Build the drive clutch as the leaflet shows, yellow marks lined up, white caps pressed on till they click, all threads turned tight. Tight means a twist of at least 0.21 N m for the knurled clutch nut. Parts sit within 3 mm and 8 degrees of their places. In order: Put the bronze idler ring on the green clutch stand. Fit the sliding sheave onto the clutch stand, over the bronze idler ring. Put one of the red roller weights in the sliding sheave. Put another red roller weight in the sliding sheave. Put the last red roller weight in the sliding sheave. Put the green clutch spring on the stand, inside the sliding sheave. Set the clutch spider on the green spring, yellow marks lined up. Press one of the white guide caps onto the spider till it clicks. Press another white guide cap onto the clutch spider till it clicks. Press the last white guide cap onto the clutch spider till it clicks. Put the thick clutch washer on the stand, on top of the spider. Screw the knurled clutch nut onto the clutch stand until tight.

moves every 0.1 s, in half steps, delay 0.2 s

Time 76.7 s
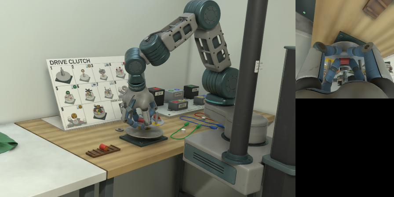C513 R500605583511591541448470580033t500476655i521500654m500528657r471500657e546505576

Rt500498501i503500501m500495498r505500498
Rt500494502i508500503m500501500r500500499
Rt500491502i511500503m500504500r496500500
Ri510500502m500504500
Ri506500501m500504500r497500500
Rm500502500
hold
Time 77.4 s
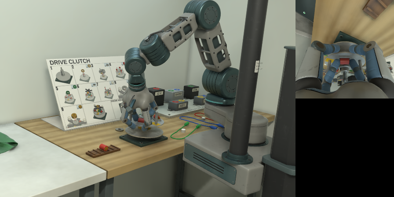C513 R500605583511591541448470580044t500468657i530500657m500532657r468500657e546505576

hold
R500482500
R500462500t500496500i505500500m500504500r496500500
R500446500
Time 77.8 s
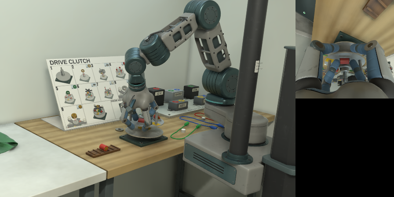C513 R500605583511591541448470580048t500467657i532500657m500533657r467500657e546505576

R496442497498502501500
R487454491486504509500
R477472484474508515500
R473486484464510522500
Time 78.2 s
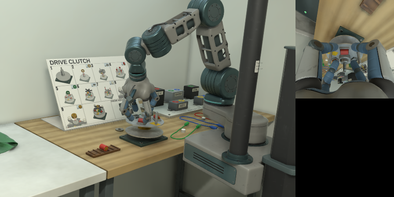C513 R500593582510592539449471581055t500463657i537500657m500537657r463500657e551501579

R469496481458514524500
R464504475460518523500
R456512468465526519500
R438526454478536510500
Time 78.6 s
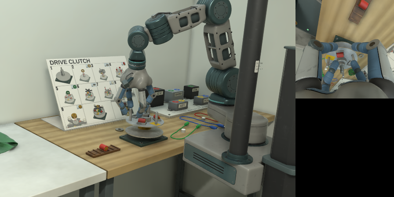C513 R493591578498599514460486590055t500463657i537500657m500537657r463500657e559500588

R428538446489546501500
R430550447494542492500
R445556458494534487500
R467550478494520492500
